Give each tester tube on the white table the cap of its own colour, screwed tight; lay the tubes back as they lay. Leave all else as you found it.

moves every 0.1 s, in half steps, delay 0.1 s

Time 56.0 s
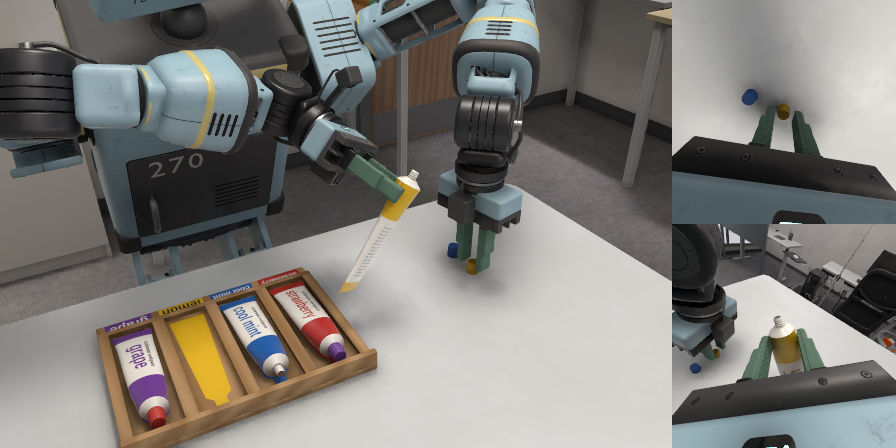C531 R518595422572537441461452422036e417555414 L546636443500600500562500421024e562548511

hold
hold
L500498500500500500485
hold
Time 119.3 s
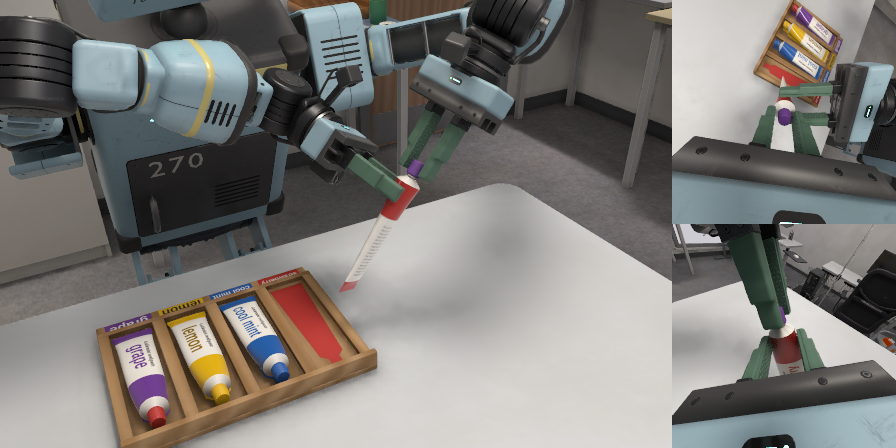C531 R518594422572537441461452422036e417549417 L522589425449582475444490582024e569566510

L500500500444588473500
L500498500442588474500e502518495
L501502502444588473500
L500502500445588475500
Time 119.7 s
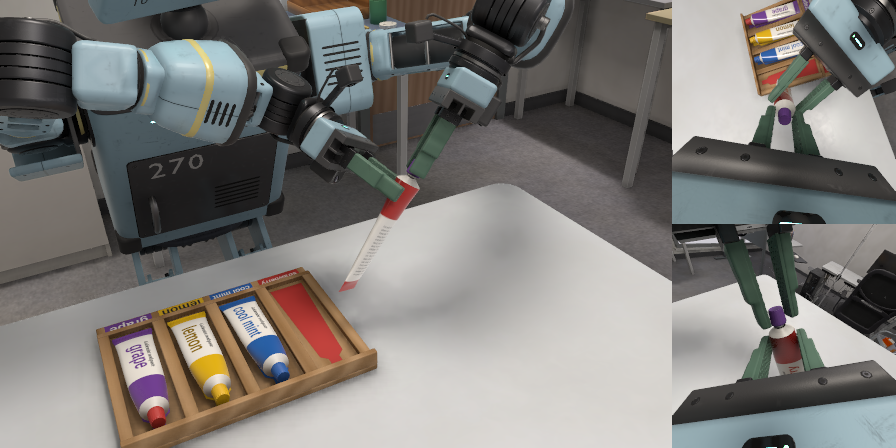C531 R518594422572537441461452422036e417549417 L522589425449582475508534594024e569570509

L500500500446586474500
L500498500459564480500
L498500501478534491485e499488504
L498500501510484505500
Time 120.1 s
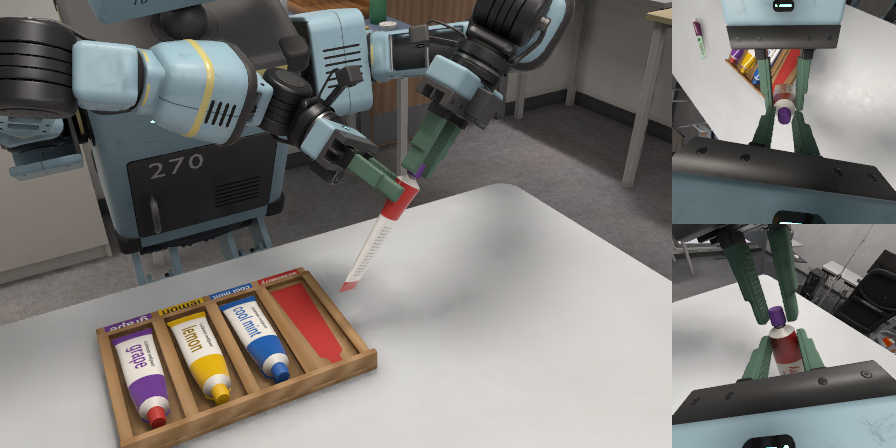C531 R518594422572537441461452422036e417549417 L522589425449582475558554561024e569572508

L500498500540438518500
L500500500554414526500
L500498500558408526500
L500498500559408528500e498482505
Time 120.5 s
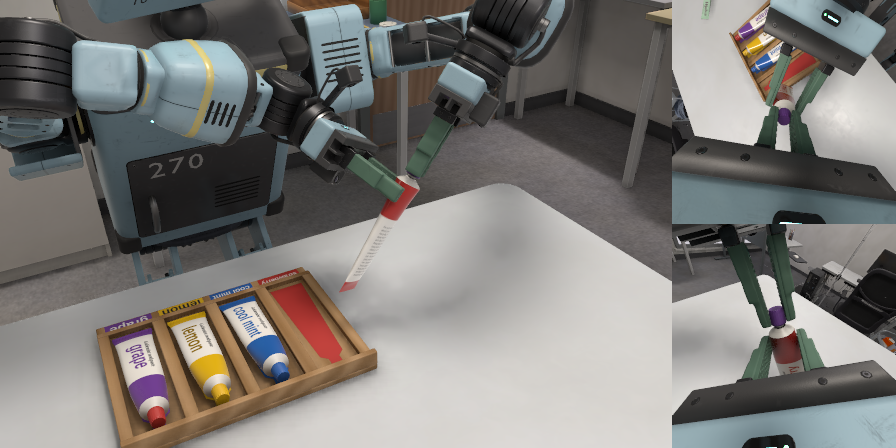C531 R518594422572537441461452422036e417549417 L522589425449582475517538591017e569568510

L500498500559410528500
L500500500558410526500
R501500502498500501500 L500498500558410526500e497484503
L500498500559410528500
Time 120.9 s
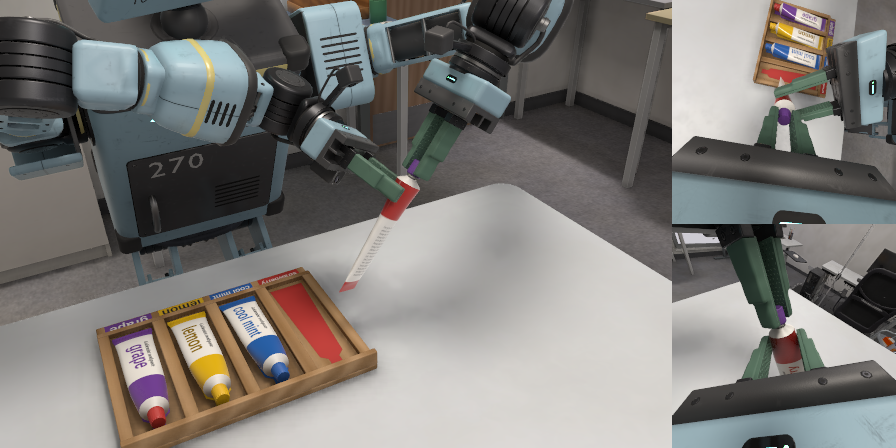C531 R518594422572538441461452422036e417549417 L522589425449582475450495586017e568563511

L500498500559410528500
L499498498558410526500
L497498499559410528500
L498498501557410529500e496482506
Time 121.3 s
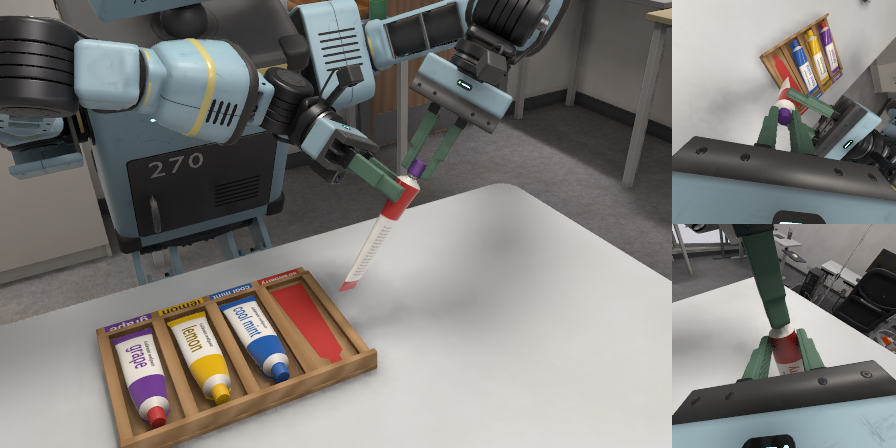C531 R518594422571537441460452422036e417549417 L522589425449583476415455527017e567559512

L500498500557410529500
L500498500557410529500
L499498498559410528500
L497498499559410528500
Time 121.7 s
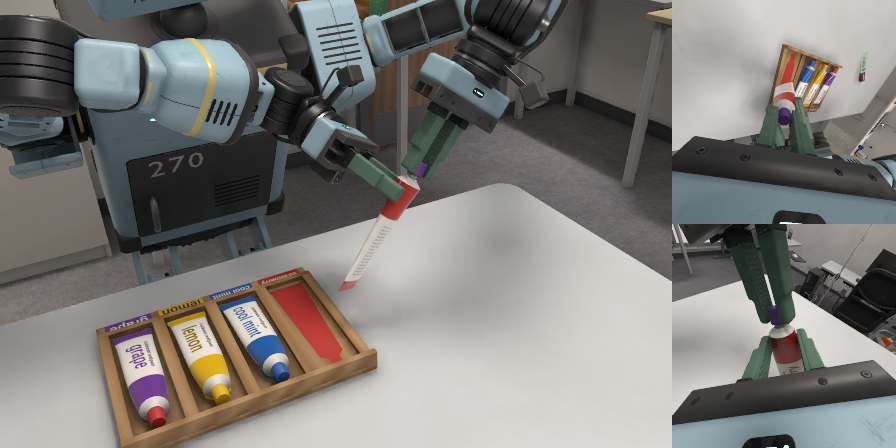C531 R518594422571538441461451422036e417548417 L522589425449582476433444451017e566554514

L497498499557408529500e491480505
L500498500557408529500
L500496500557410529500
L500492500556410527500
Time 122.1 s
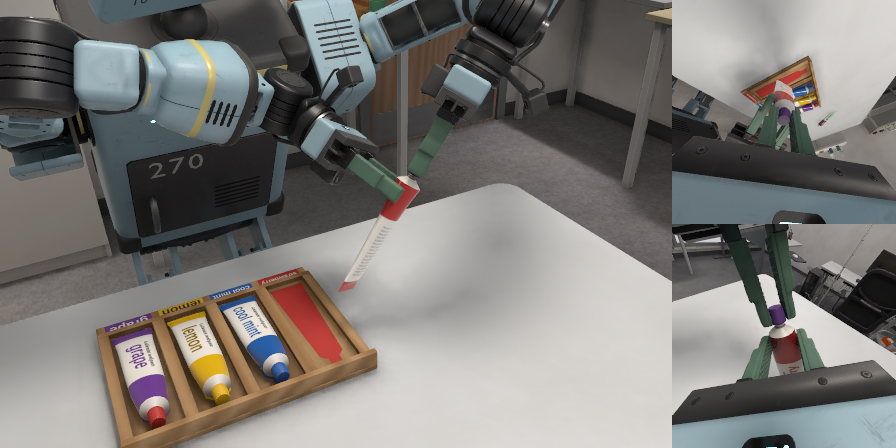C531 R518594422571537441461451422036e417549417 L522589425449582476495469405017e564549514

L500494500556410527500
L500496500556410527500
L500496500554414528500
L500496500536442517500
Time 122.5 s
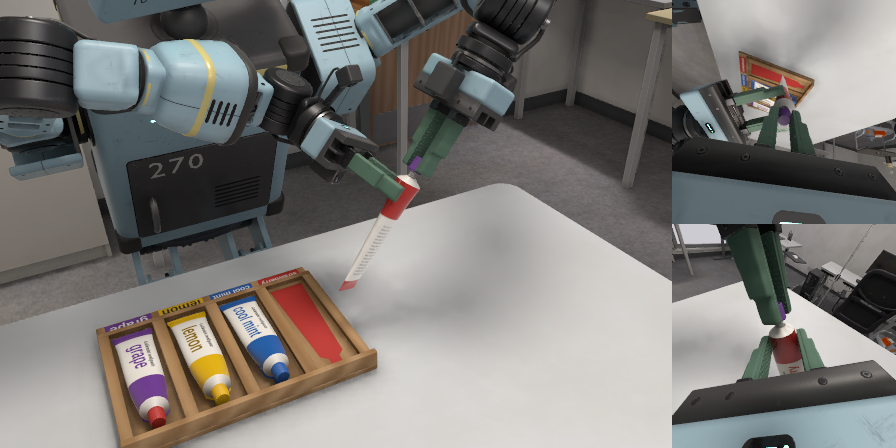C531 R518594422572537441460452422036e417549417 L523588426448582475558512420017e560542516

R500500500
L500498500503496501500
hold
hold
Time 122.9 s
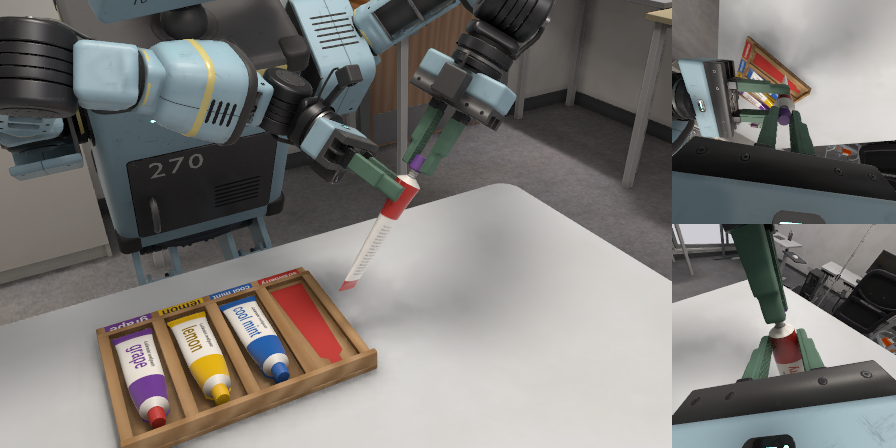C531 R518594422572537441461452422036e417549417 L523588426449582475571524434017e558540516

L505492502e509512501
L513482508e515518505
L530474519501502496500e517520513
L544474529503504490500e514516516
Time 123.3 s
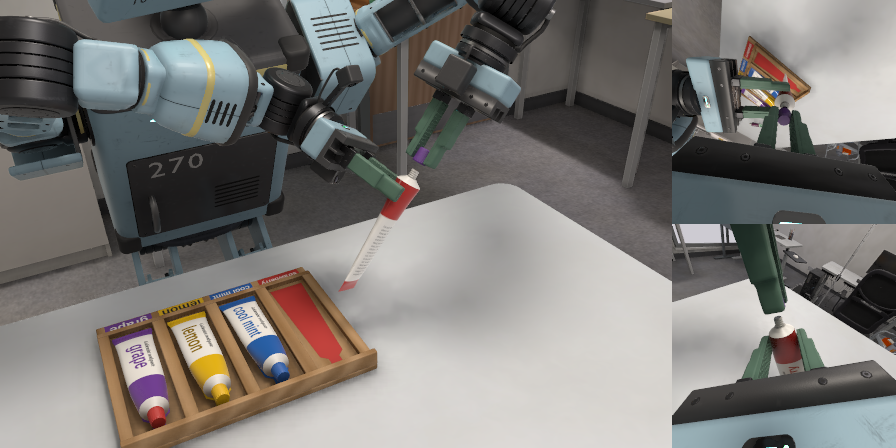C531 R518594422572537441461451422036e417549417 L525585427449582475571524433017e560541517

R495502491510508503500 L554500538508508480500e508506518
R492504482520516508500 L554536545511512471500
R490506476527520512500 L549568542512512466500
R488508477530522513500 L542588536512512466500
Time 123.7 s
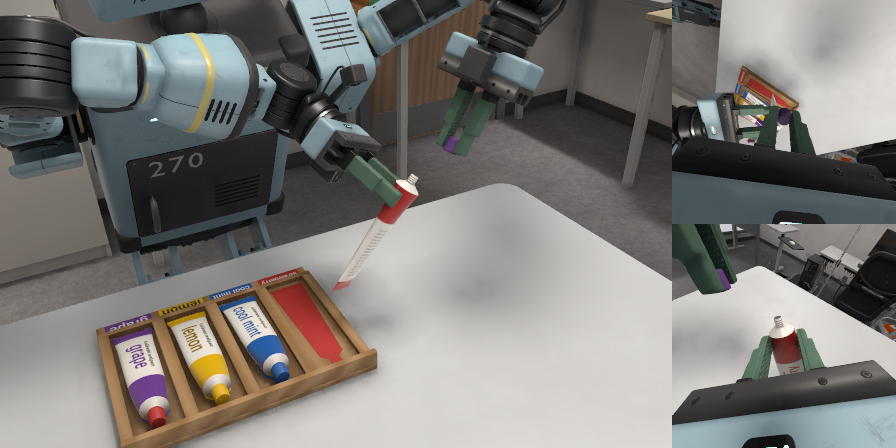C531 R517595420566546440457458420036e417548417 L536588435461591483569516430017e562543521

R485508476530522513500 L535598528512512466500
R485510476527522512500 L527604522510510469500
R483514476527522512500 L520608516511510471500e502512480
R481516477530522513500 L519608512510510473500e501514472
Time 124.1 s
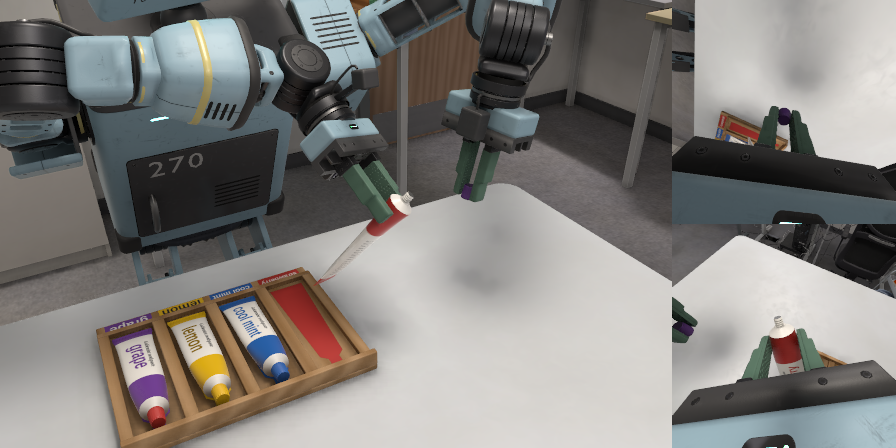C531 R514597415551564442447471421036e417549417 L542609441483598493566506425017e563544521

R479520476530524513500 L517604511509508476500e500514468
R477522476530524513500 L514596510505506479500e500516468
R478526480529522511500 L508582506504504486500
R476528479527522512500 L503564501
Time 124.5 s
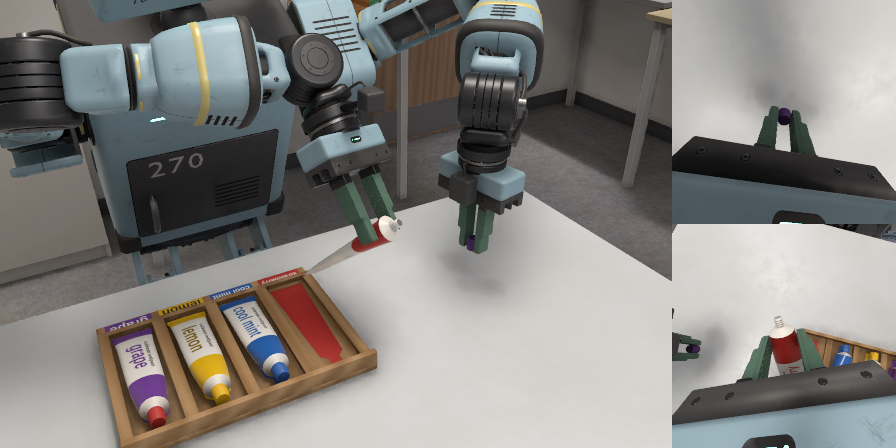C531 R510602410535580452436483425036e417553415 L546631443499600500562500421017e563548514

R472530480528522514500 L500542500
R471532483530522513500 L500522500
R471536485530522513500 L500508500
R469540485530522513500 L500502500500500500514
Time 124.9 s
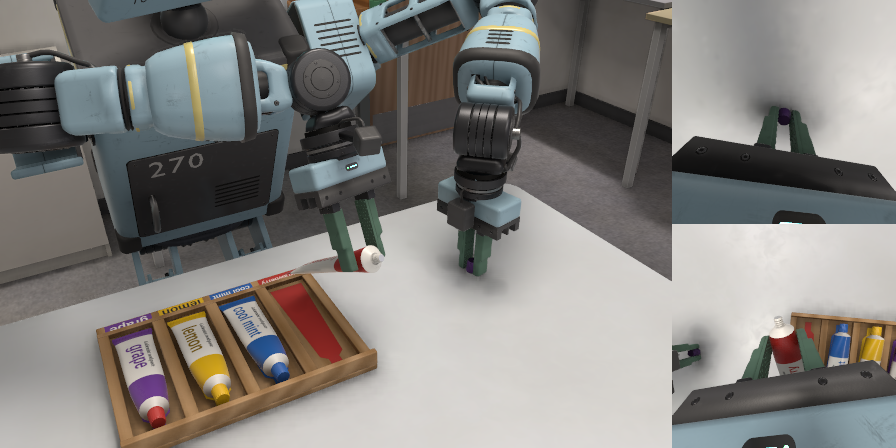C531 R504609406520592466425492434036e417558413 L546639443500600500562500421017e563550511

R468542486529522511500 L500500500
R468544486529522511500
R466546488530522513500
R467548490528522514500 L500498500
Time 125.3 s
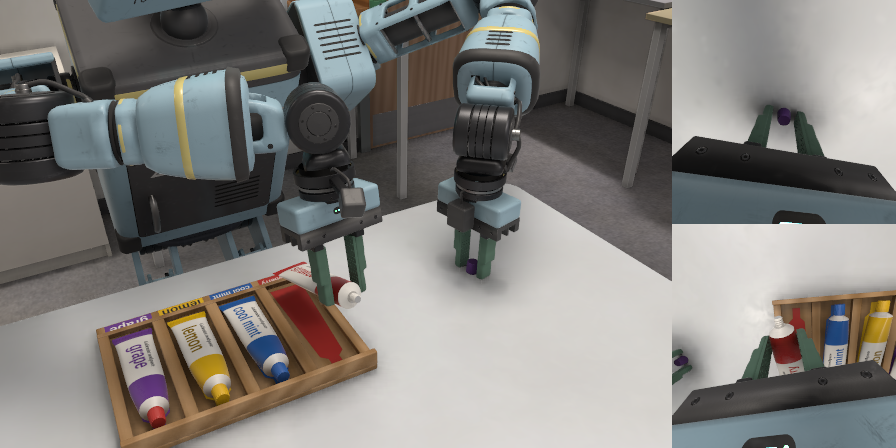C531 R497619403508599485416499446036e416565410 L546639443500600500562500421031e563551511

R475554494523518511500 L500480500
R483558495515512507500 L498458501
R491548499508506504500 L494428496496506506500
R496530499503502501500 L487406488489514512500
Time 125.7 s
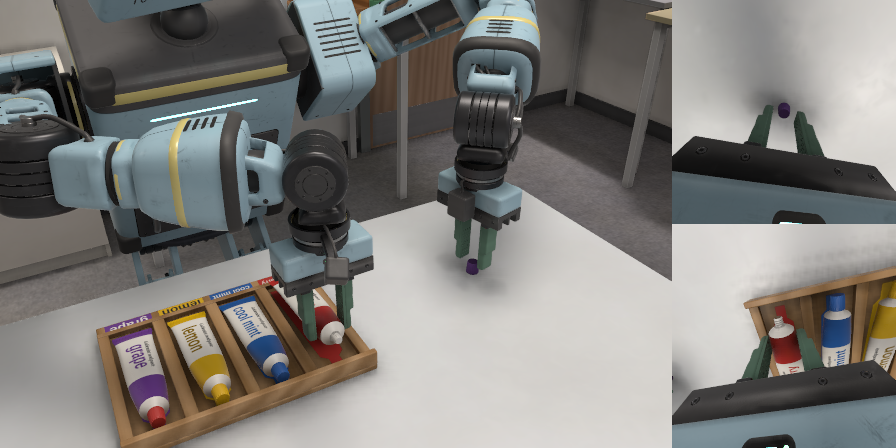C531 R492630401500600499410500456036e416573408 L546633443500600500561500421031e563549512

R501512502 L481400481483522519500
R501506502500500500516 L478408480482524521500
L485442486488516515500
hold
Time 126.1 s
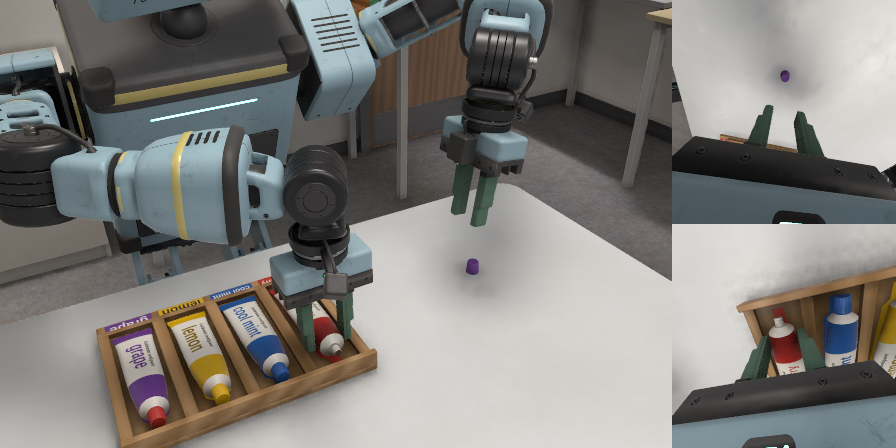C531 R492633402500600499410500457045e415576408 L542613439486598489549497413031e564546520

hold
L500502500
L500500500
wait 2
R500480500 L490462491491510510500
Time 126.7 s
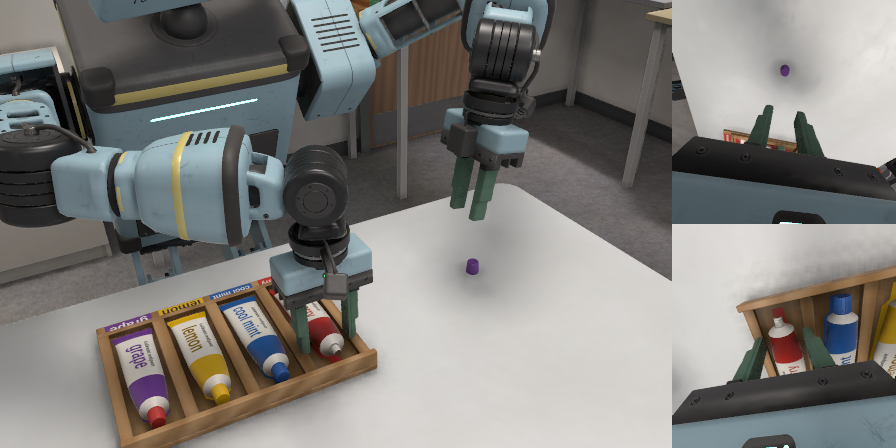C531 R492633402500600500410500457052e415576408 L541612439485598489548497413031e564546520

R495460498 L479422482484522520500
R475450488 L476402479481526524500e505506509
R449456475 L475404477481526524500
R425474462 L475406477481526524500
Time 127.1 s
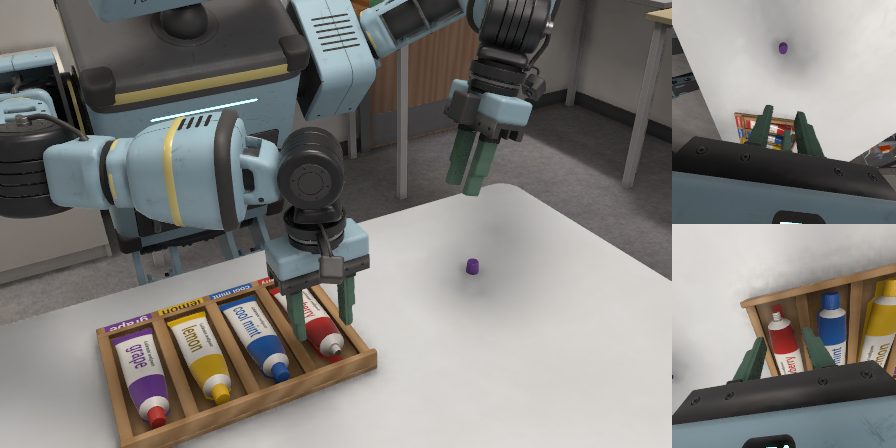C531 R490627401500600500410500457052e413572407 L538599436472594482538494408031e564547522

R413490456 L473406478480526522500
R406500455e410496474 L476414481482522521500
R406500455e411496480 L480428486481526517500
R406500455e413500486 L488458491468548500500
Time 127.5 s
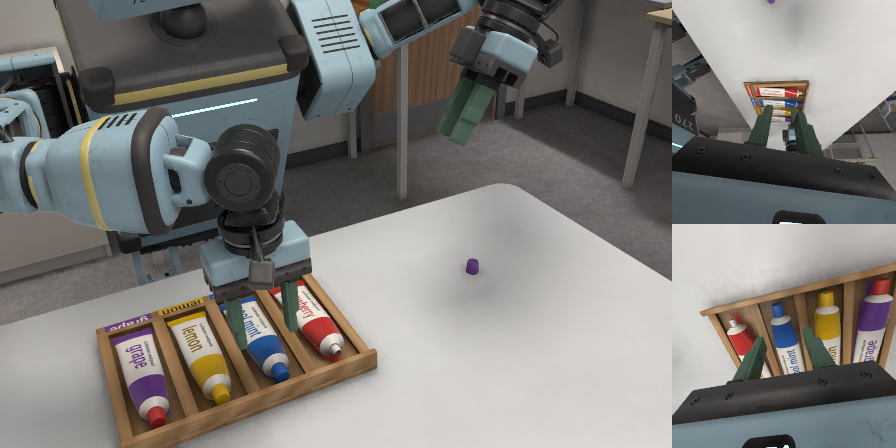C531 R472623392500600499410500457052e396570401 L533579431454585476522485404031e564546520

R406502455e414500492 L497486497454572482500
R408502454 L502500499445584475500
R415500458 L503500501442588474500
R439504471 L500502500444588473500
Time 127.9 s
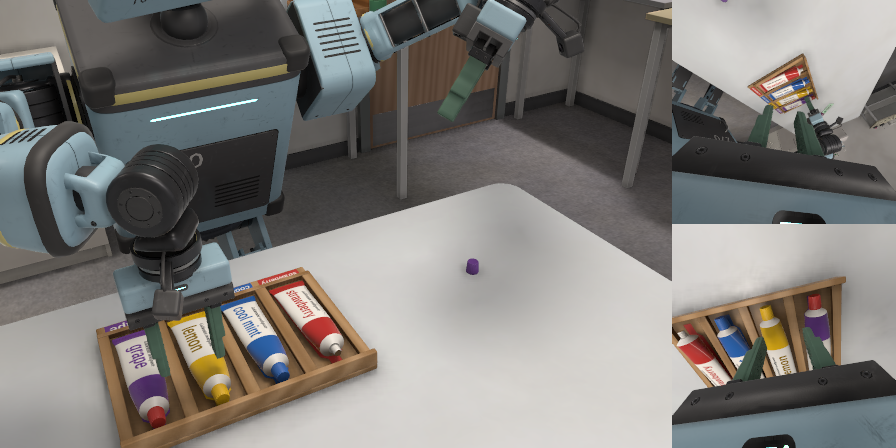C531 R452624382501600500410500457052e377570399 L532574430448582475475458413031e565549518

R465510485 L500502500444588473500
R485510493 L502500499444588473500e507522489
R494506496 L502500499444588473500
L500500500444588473500
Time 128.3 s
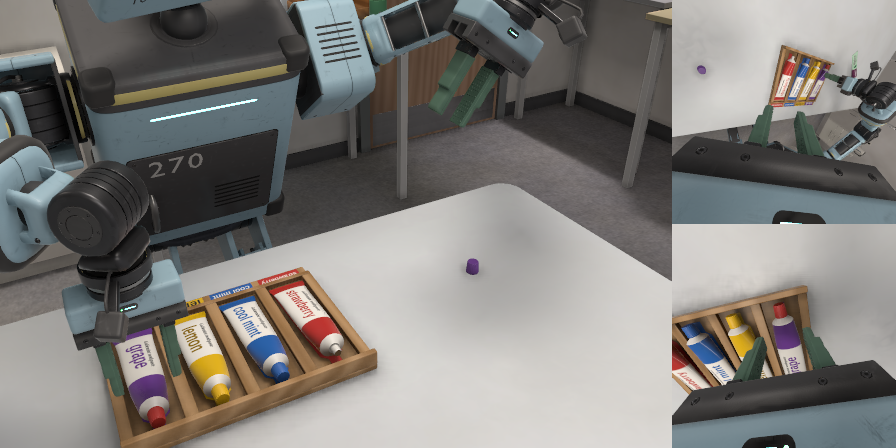C531 R443625378500600500410500456052e369572400 L532574430448582475424443469031e566553516

L500500500444588473500
L501500502444588473500
L500502500447582476500e506522492
L500500500467552484500
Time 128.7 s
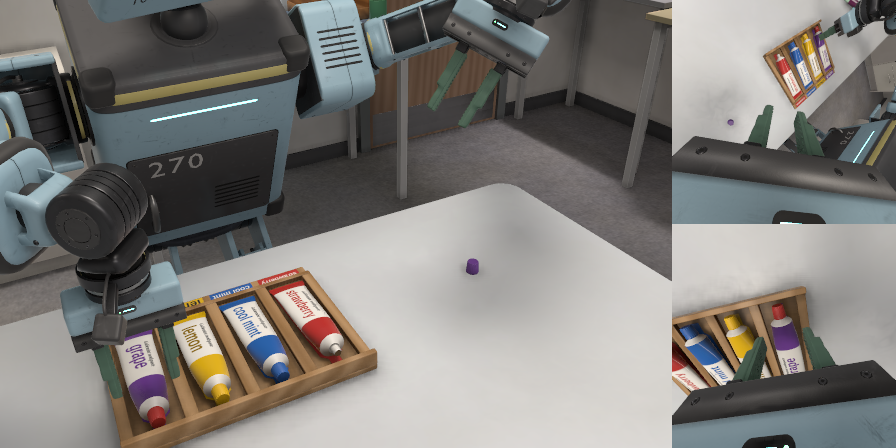C531 R443625378500600500410500457052e369572400 L532574430449582475419462544031e567557515

L500500500487520494500
hold
hold
R500518500 L500500500477536489500
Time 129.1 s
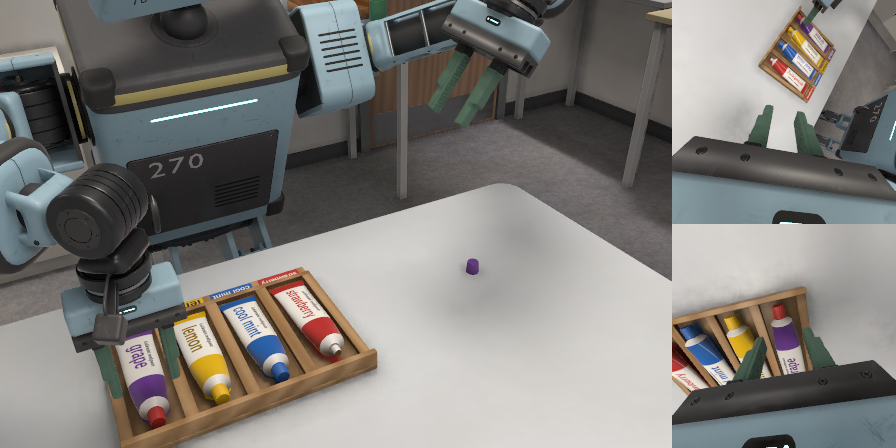C531 R443625378500600500410500457052e369572400 L532574430448582475430476567031e568559514

R501534502502502499494 L500500500454572478500
R500540500 L502502499445586475500
R500534500500500500500 L502502499447582476500e504518492
R500522500 L500500500467552484500
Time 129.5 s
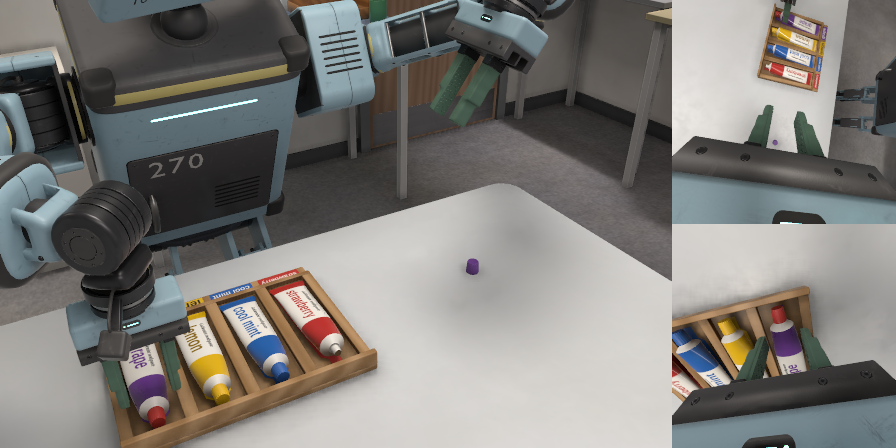C531 R443631378500600501410501457046e369575399 L532574430448582475463504593031e568561513

L500500500487520494500
hold
R500498500500500500484
hold
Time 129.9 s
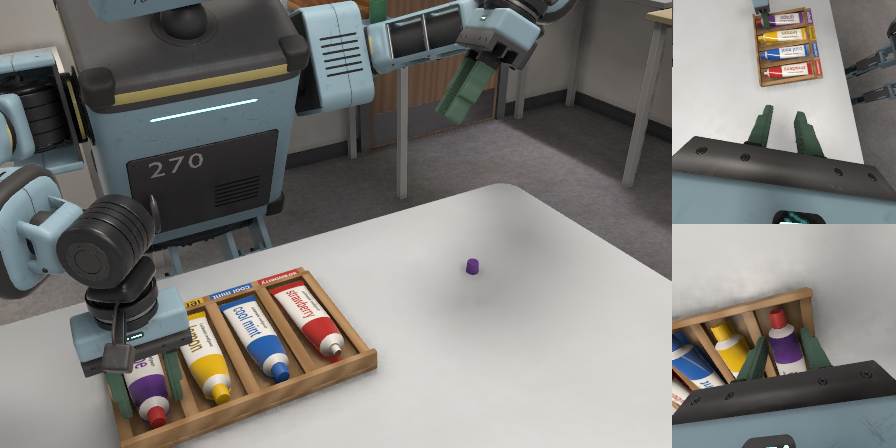C531 R443634378500600500410500457046e369576399 L532574430448582476487520597031e568562512

hold
hold
R500500500500500500493
R500500500500500500504
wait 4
R500478500 L500500500477536489500
R504458501497498499500 L500500500452572479500
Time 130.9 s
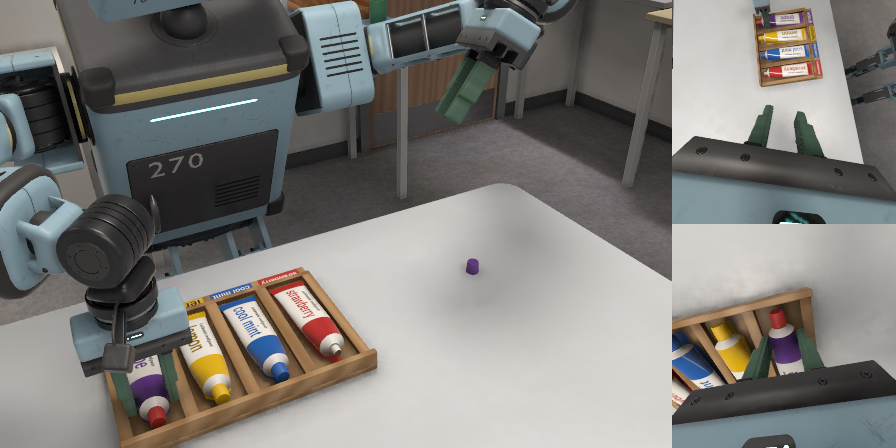C531 R443634378500600500410500457036e369576399 L532574430448582476486520597031e568562512

R522442509490492495500 L498500501444586473500e502522489
R542438517481486494500 L501500502444586473500
R557438523475480490500e521460505 L500500500444588473500
R562448525473478488500 L500500500442588474500
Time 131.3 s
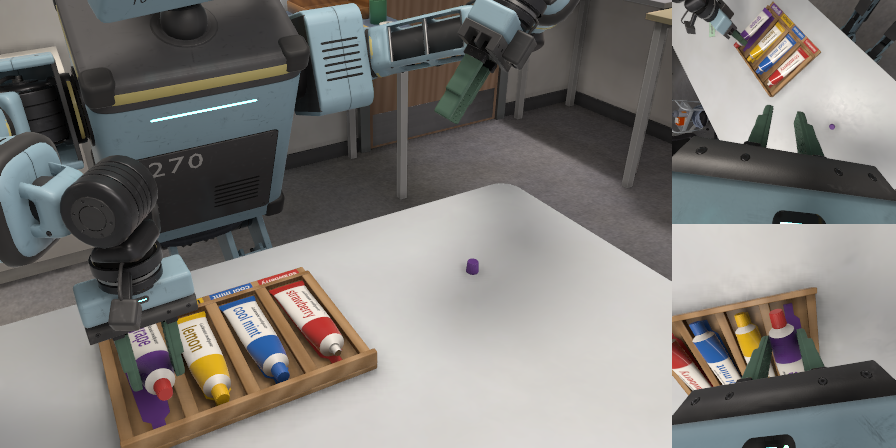C531 R447623379503600492412499452036e370571400 L531574430449582475544550574031e569566510

R562454527473478488500 L500502500442588474500
R564454531473478488500 L501500502447582476500
R566456532473478488500 L500500500467552484500
R567460534471478489500 L500500500487520494500
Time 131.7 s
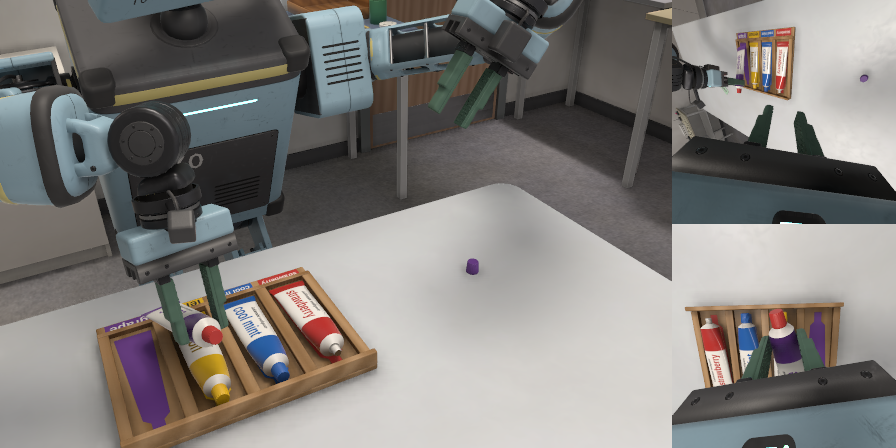C531 R461613385515595473421495439036e376564401 L532574430448582475583555509031e569569509

R570462537471478489500
R570466541473478488500
R570468541472478486500e542478511
R570470541472478486500e545476514
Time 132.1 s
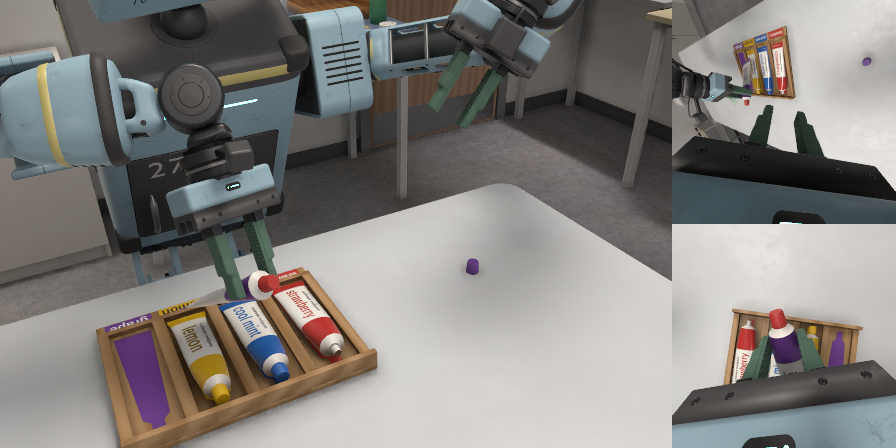C531 R476605393528586457431487429036e385560402 L532574430448582475585553498031e569569509

R569474546473478488500e548478515
R567478546471478489500
R568478548471478489500
R568482548473478488500 L498500501
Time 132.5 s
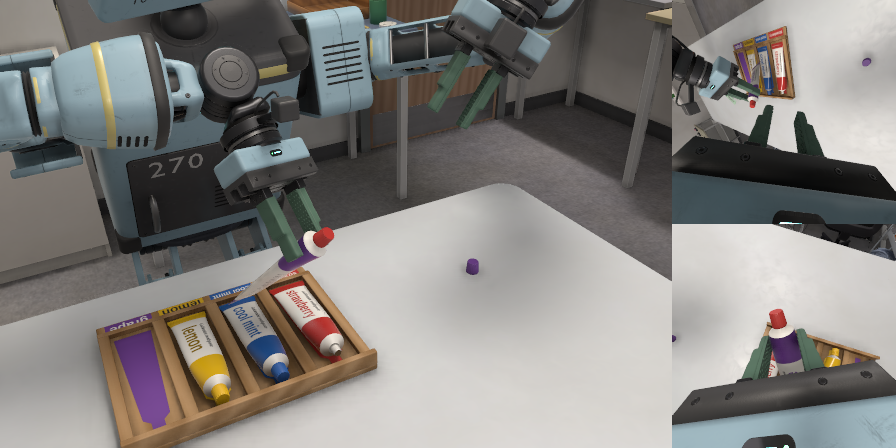C531 R491599402543572446442477422036e395555405 L532574430448582475585553499031e569569509

R568484548473478488500 L492510496
R566486549470478487500 L485522493e501500504
R564488550470478487500 L480534490
R562492550473478488500 L478536491
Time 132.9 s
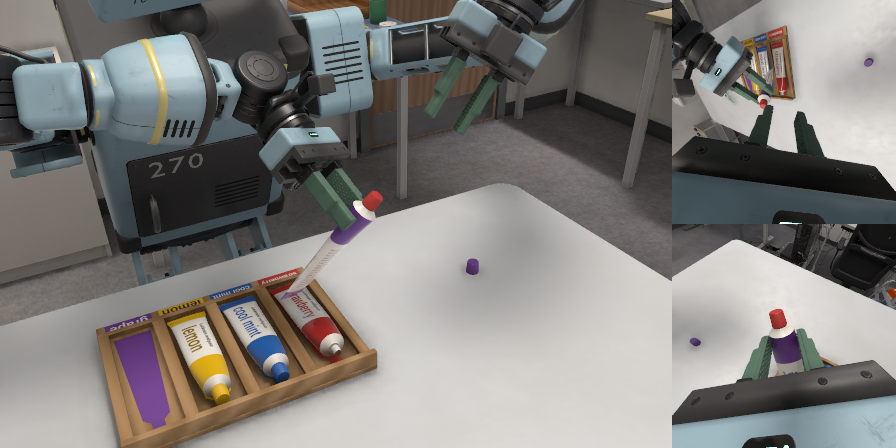C531 R505596412558555440452464420036e406554409 L530576429448582475585553499031e569569509

R553494543476482491500 L480534490
R541494532480486492500 L484524491
R524496519488490496500 L489514493
R509498507 L493508498
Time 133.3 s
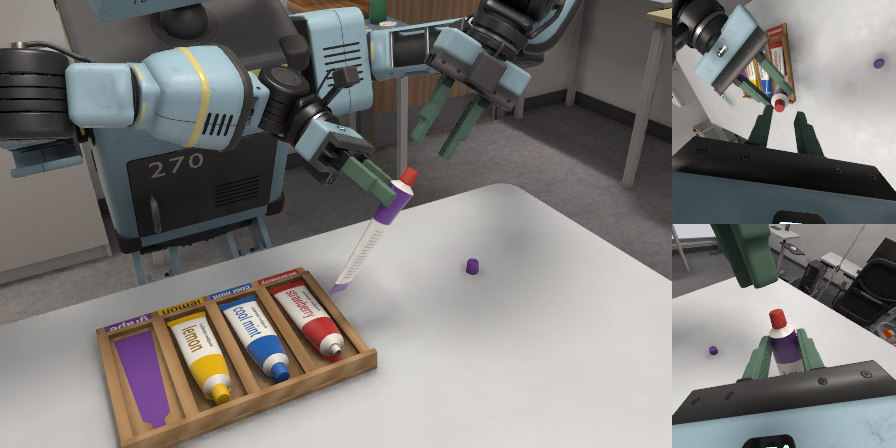C531 R517595421570539440460453421036e416555414 L526583427448582475585553498031e569571509

R503498501
R500498500499500498500
hold
hold
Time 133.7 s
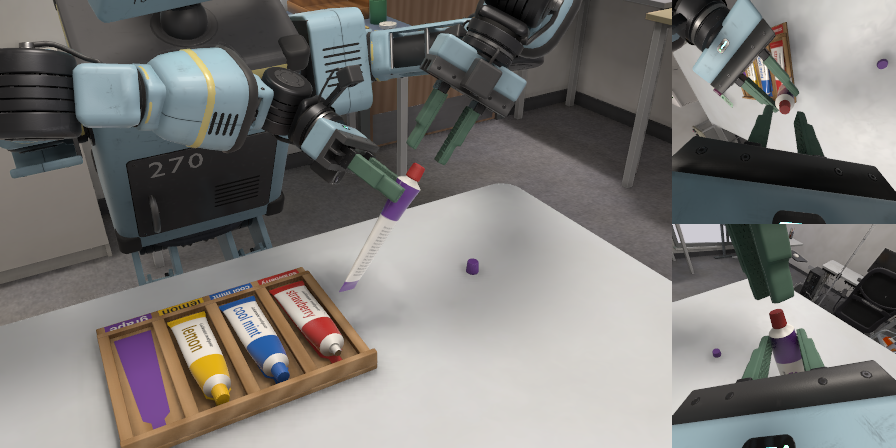C531 R518594423572538441461452421036e417555414 L525584427448582475585553498031e569571509

hold
L495510498
L489520493499500498497
L487524492
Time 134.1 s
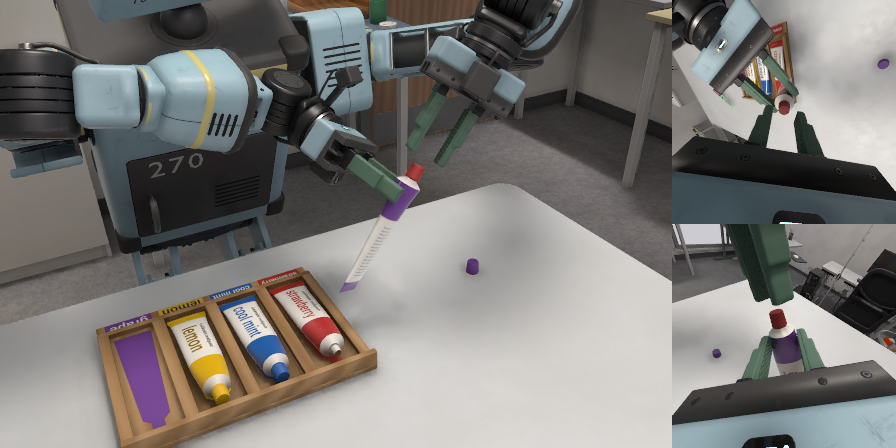C531 R518595422572537441461452422036e417555414 L524585427448582475585553498031e569572509

R500498500498500501500 L487522494502500499497
L488518496
L490514495
L495508498
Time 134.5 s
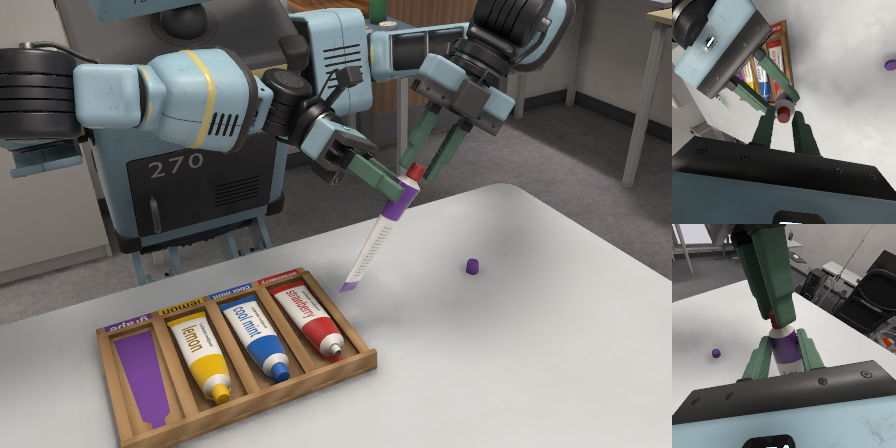C531 R518594422572537441461452422036e417555414 L522590425449582476585553499025e569573508

hold
hold
L500500500500500500484
hold
hold
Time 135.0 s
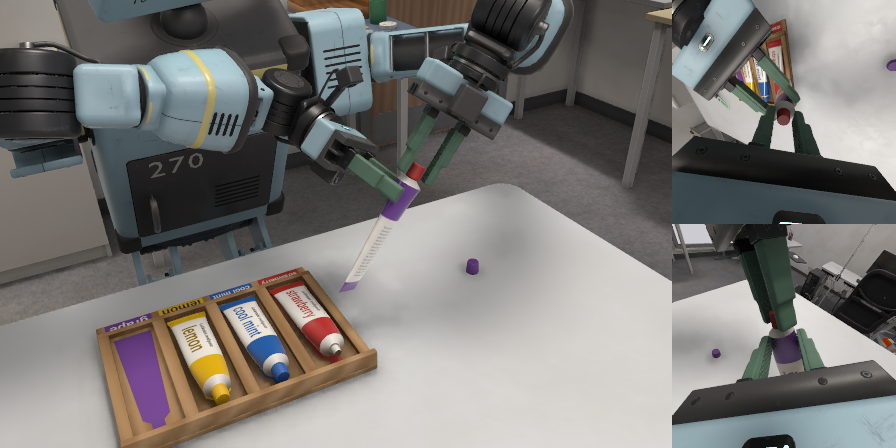C531 R518594422572537441461452422036e417555414 L521590425449582476585553499018e569573507

hold
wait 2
L500500500523462511500
L500500500548424523500
L500500500559408528500
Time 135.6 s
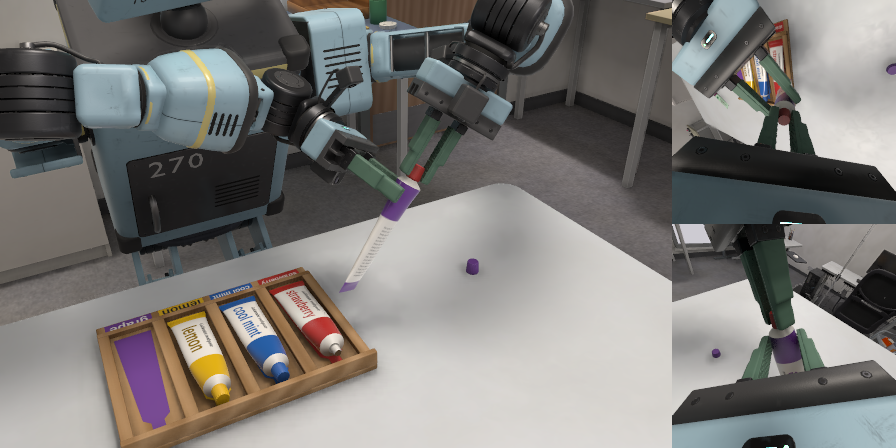C531 R518595422572537441461452422036e417555414 L521591425449582476583555511016e569573508

L500500500558408526500
L500500500560408526500
L500498500560408528500
L500498500560406528500e498484505
